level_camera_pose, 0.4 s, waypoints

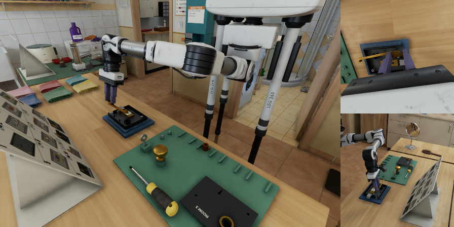R -261 331 657, -16 96 -21, -77 1 64, 30. Base. Camera 435, 0 52 85, 100 1 0
R435583414484596479423501564030 B500500500

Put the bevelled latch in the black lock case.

R433591417481596482430500571000
